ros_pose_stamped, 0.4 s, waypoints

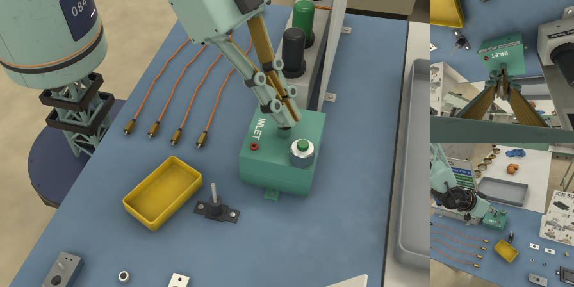R 706 -307 127, 55 -25 -80, 41 91 0, 4. Camera 785 -800 646, -25 59 -76, 95 30 -7
pose: {position: {x: 0.7057, y: -0.3067, z: 0.1271}, orientation: {x: 0.200, y: 0.926, z: -0.067, w: 0.313}}
gripper: {position: 0.0044}

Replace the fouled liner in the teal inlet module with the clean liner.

pose: {position: {x: 0.7018, y: -0.3084, z: 0.2026}, orientation: {x: 0.188, y: 0.929, z: -0.076, w: 0.310}}
gripper: {position: 0.0001}
